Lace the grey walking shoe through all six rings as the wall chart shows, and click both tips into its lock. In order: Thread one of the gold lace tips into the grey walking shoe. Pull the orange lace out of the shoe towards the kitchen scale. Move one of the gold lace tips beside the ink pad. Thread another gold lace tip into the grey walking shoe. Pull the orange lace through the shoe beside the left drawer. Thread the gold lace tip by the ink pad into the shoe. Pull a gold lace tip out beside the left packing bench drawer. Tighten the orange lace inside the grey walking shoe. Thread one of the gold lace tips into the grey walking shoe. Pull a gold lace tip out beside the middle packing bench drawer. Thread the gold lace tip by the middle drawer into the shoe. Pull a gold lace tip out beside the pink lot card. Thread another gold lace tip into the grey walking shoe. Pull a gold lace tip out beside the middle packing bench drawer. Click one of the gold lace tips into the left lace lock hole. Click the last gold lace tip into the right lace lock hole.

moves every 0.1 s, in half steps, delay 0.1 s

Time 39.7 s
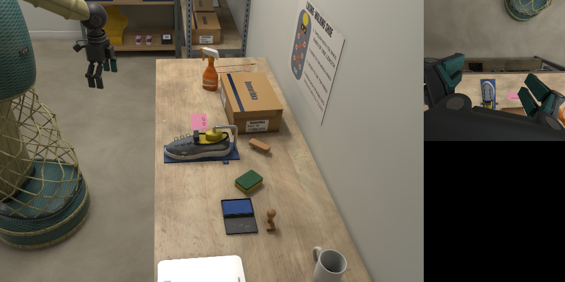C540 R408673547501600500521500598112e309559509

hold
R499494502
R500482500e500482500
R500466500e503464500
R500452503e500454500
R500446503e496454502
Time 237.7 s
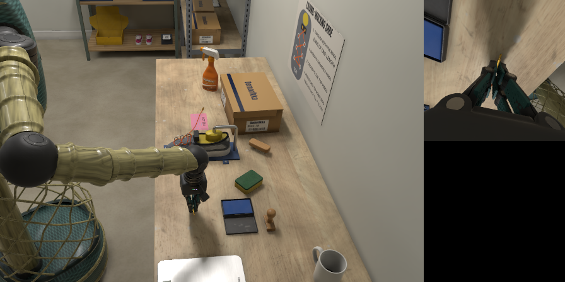C540 R491746464498599511403500477004e405632396

hold
hold
hold
hold
R496498502
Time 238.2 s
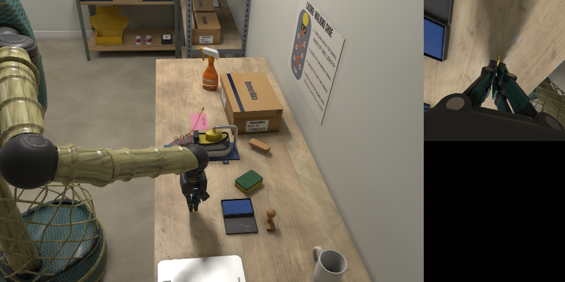C540 R491746464497599511403500477004e404632396

hold
hold
hold
R491486514
R487468525500502500500
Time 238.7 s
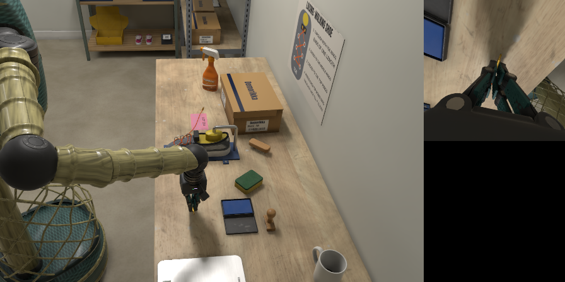C540 R490745464497599511403500477004e404632396

R483450546
R483438567504502501500
R489440588509502502500
R497450600513504503500
R507456607515504504500
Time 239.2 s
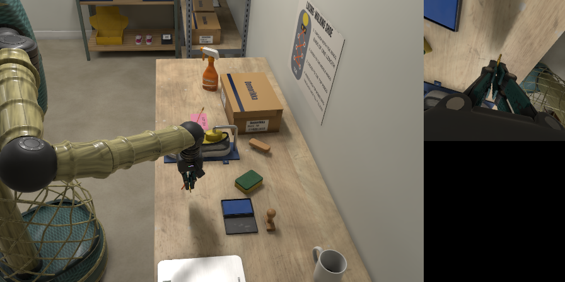C540 R487731480498599515402501479004e403632396

R510462610517504504500
R513462610520502504500
R511464606520502504500
R512466601523504504500
R512472598527504505500
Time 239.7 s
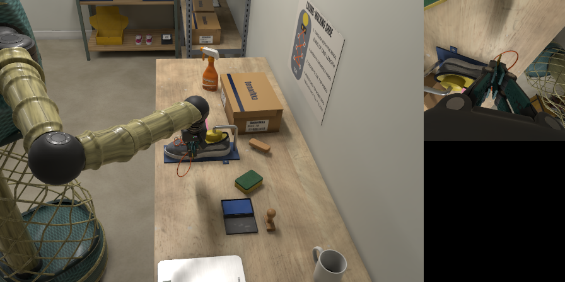C540 R489719510495595531402500482004e416636402

R509478589539502506500
R507486579549502507500
R505492569558502509500
R504496561562502510500
R508498553560504509500
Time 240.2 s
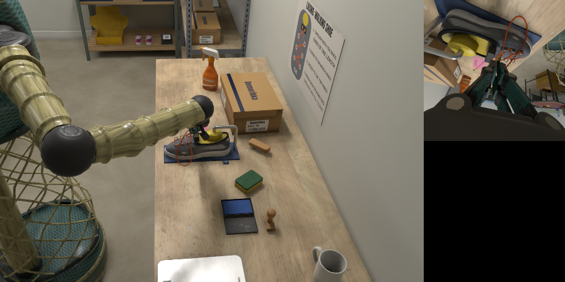C540 R490714534489575566401500484004e423638407

R506498549556504508500
R502496541546504504500
R500496531531504503500
R496498520517502501500
R494498510508500499500
